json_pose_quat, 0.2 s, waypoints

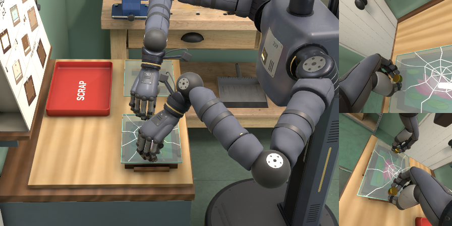R 506 55 69, 0 0 -100, 43 90 0, 18, tips 17 30 124, 22 65 126, 4 62 125, -13 58 121, -28 60 109. L 532 229 69, 0 0 -100, -93 -36 0, 18, tips 13 -31 124, 21 -65 125, 4 -63 125, -13 -60 121, -28 -62 109. Base. Camera 754 1415 1092, -18 -79 -59, -98 20 3
{"right": {"position": [0.506, 0.055, 0.069], "rotation": [0.001, -0.218, -0.976, 0.002], "gripper": 0.018, "thumb": [0.017, 0.030, 0.124], "index": [0.022, 0.065, 0.126], "middle": [0.004, 0.062, 0.125], "ring": [-0.013, 0.058, 0.121], "little": [-0.028, 0.060, 0.109]}, "left": {"position": [0.532, 0.229, 0.069], "rotation": [0.001, -0.826, 0.564, -0.001], "gripper": 0.018, "thumb": [0.013, -0.031, 0.124], "index": [0.021, -0.065, 0.125], "middle": [0.004, -0.063, 0.125], "ring": [-0.013, -0.060, 0.121], "little": [-0.028, -0.062, 0.109]}, "base": [0.000, 0.000, 0.000]}

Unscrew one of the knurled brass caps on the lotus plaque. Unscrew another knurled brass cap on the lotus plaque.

{"right": {"position": [0.505, 0.055, 0.069], "rotation": [0.001, -0.493, -0.870, 0.003], "gripper": 0.025, "thumb": [0.016, 0.028, 0.124], "index": [0.021, 0.068, 0.126], "middle": [0.004, 0.065, 0.125], "ring": [-0.013, 0.064, 0.121], "little": [-0.028, 0.066, 0.109]}, "left": {"rotation": [0.000, -0.621, 0.784, 0.001], "gripper": 0.022, "thumb": [0.014, -0.028, 0.124], "index": [0.021, -0.066, 0.125], "middle": [0.004, -0.064, 0.125], "ring": [-0.013, -0.063, 0.121], "little": [-0.028, -0.066, 0.109]}, "base": [0.000, 0.000, 0.001]}
